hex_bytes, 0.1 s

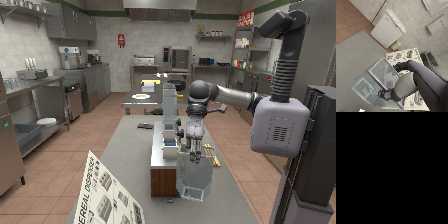R 95 311 506, 0 100 0, -25 0 -97, 52, tips 13 8 105, 20 72 106, 6 72 105, -8 36 47. Base. Camera 563, 1 33 94, 100 -2 0

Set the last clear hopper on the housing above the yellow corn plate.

7DC7E76B87E57FD9678AD800800800800800800800800800800800800800800800
